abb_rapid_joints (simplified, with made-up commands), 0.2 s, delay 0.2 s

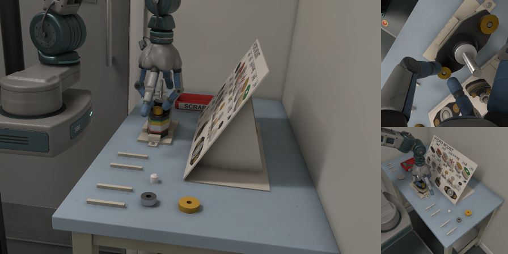R joints -86 103 4 123 0 52 -8, 363 80 105, 0 0 -100, 99 -14 0, 21, tips 0 -20 158, 124 0 138, 0 20 158, -124 0 138. Torso joints 593. Base. Camera 476 -888 430, -2 93 -37, 100 5 7
MoveAbsJ [-86.1,102.8,4.3,123.4,-0.4,52.4,-8.3], v10, fine, tool0;
g_MoveTo 20.5;
Set_thumb [0.0,-19.8,158.0];
Set_index [123.7,0.0,138.4];
Set_middle [0.0,19.7,157.6];
Set_ring [-123.7,0.0,138.5];
Set_torso [592.9];
Set_base [0.0,0.0,0.0];

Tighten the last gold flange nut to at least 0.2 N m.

MoveAbsJ [-86.5,103.0,4.5,123.1,-0.4,52.6,-57.8], v10, fine, tool0;
g_MoveTo 13.6;
Set_thumb [0.0,-13.8,157.9];
Set_index [124.4,0.0,138.4];
Set_middle [0.0,14.7,157.6];
Set_ring [-123.9,0.0,138.1];
Set_base [0.1,0.0,0.0];
